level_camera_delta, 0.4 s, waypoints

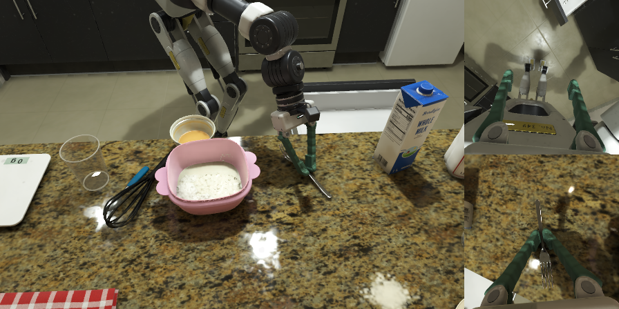R 169 632 545, 26 87 -43, -85 0 -53, 6. L 90 271 1224, 0 100 0, -69 0 -72, 124. Camera 1564, -2 73 69, 100 2 0

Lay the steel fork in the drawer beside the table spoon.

R500465500500500500494 L500500500
